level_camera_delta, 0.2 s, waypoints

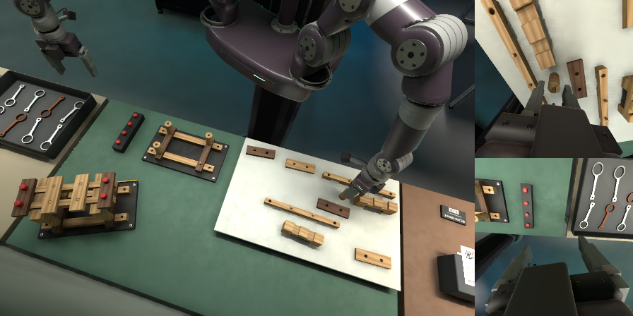R -489 595 628, 0 100 0, -100 0 4, 94. L 420 750 292, -1 100 1, -73 0 -68, 38. Base. Camera 819, 5 88 47, 100 -5 0

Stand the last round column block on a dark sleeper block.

R500500500499501500500 L500532500500501499500 B500500499
